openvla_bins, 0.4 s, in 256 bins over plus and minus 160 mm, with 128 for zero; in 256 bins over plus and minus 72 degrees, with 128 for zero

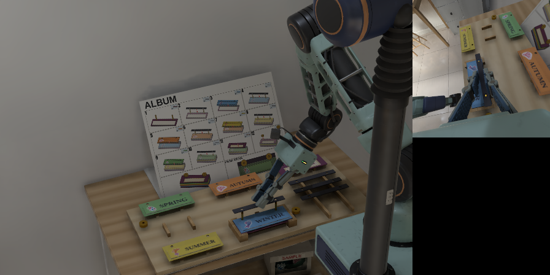R 147 162 1839, -58 79 20, -37 -48 80, 15. Base. Camera 1214, -5 -85 -53

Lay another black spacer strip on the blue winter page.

129 142 136 128 128 128 0 128 128 128
